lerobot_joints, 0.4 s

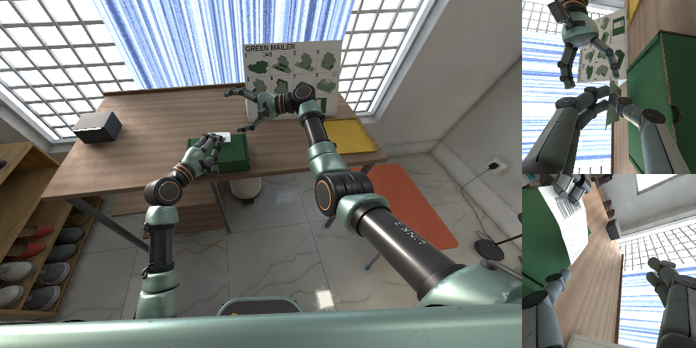R joints 55 -9 47 65 -77 -58, 708 68 942, 19 94 -28, 31 22 93, 110, tips 0 -64 146, 12 62 147, -12 62 147. L joints 0 -3 119 40 -45 -35, 597 120 909, 88 -47 -11, -12 1 -99, 0, tips 0 7 144, 12 -6 146, -12 -6 146. Torso joints 582. Base. Head -2 52. Camera 130 0 1336, 61 -2 -79, -3 -100 0
{"right_j1.pos": 55.2, "right_j2.pos": -8.6, "right_j3.pos": 46.6, "right_j4.pos": 65.1, "right_j5.pos": -77.2, "right_j6.pos": -58.4, "right_grip.pos": 87, "right_thumb_x.pos": 0.0, "right_thumb_y.pos": -64.2, "right_thumb_z.pos": 145.8, "right_index_x.pos": 11.5, "right_index_y.pos": 62.4, "right_index_z.pos": 146.8, "right_middle_x.pos": -11.5, "right_middle_y.pos": 62.5, "right_middle_z.pos": 146.9, "left_j1.pos": -0.4, "left_j2.pos": -3.0, "left_j3.pos": 119.4, "left_j4.pos": 40.5, "left_j5.pos": -45.4, "left_j6.pos": -35.0, "left_grip.pos": 0, "left_thumb_x.pos": 0.0, "left_thumb_y.pos": 6.9, "left_thumb_z.pos": 144.2, "left_index_x.pos": 11.5, "left_index_y.pos": -5.8, "left_index_z.pos": 146.0, "left_middle_x.pos": -11.5, "left_middle_y.pos": -6.1, "left_middle_z.pos": 146.0, "t1.pos": 581.5, "forward.pos": 0.0, "left.pos": 0.0, "turn_left.pos": 0.0, "pan.pos": -2.0, "tilt.pos": 52.0}

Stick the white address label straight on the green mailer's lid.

{"right_j1.pos": 55.1, "right_j2.pos": -8.5, "right_j3.pos": 46.7, "right_j4.pos": 65.1, "right_j5.pos": -77.3, "right_j6.pos": -58.3, "right_grip.pos": 87, "right_thumb_x.pos": 0.0, "right_thumb_y.pos": -63.9, "right_thumb_z.pos": 145.8, "right_index_x.pos": 11.5, "right_index_y.pos": 62.7, "right_index_z.pos": 146.7, "right_middle_x.pos": -11.5, "right_middle_y.pos": 62.9, "right_middle_z.pos": 146.8, "left_j1.pos": -0.5, "left_j2.pos": -3.0, "left_j3.pos": 119.5, "left_j4.pos": 40.5, "left_j5.pos": -45.4, "left_j6.pos": -35.0, "left_grip.pos": 0, "left_thumb_x.pos": 0.0, "left_thumb_y.pos": -0.2, "left_thumb_z.pos": 141.1, "left_index_x.pos": 11.5, "left_index_y.pos": 1.3, "left_index_z.pos": 143.3, "left_middle_x.pos": -11.5, "left_middle_y.pos": 0.8, "left_middle_z.pos": 142.8, "t1.pos": 581.6, "forward.pos": -0.3, "left.pos": -0.5, "turn_left.pos": 0.0, "pan.pos": -2.0, "tilt.pos": 52.1}
